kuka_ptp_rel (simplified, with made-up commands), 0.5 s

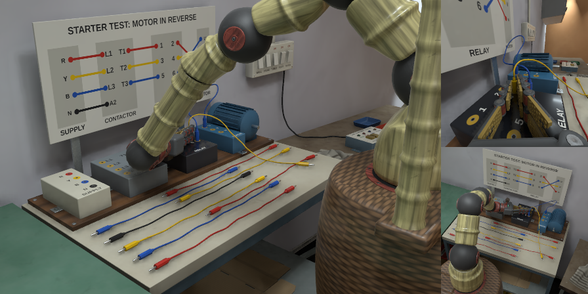R joints -14 44 65 34 -93 80 -36, 751 -95 91, 38 -92 -11, -92 -38 -2, 11. Torso joints 303. Base. Camera -239 847 561, 63 -69 -35, -74 -67 -1

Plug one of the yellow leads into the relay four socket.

PTP_REL {A1 -0.12, A2 -0.98, A3 0.22, A4 0.42, A5 -0.51, A6 0.55, A7 0.53}
GRIP(25.7)
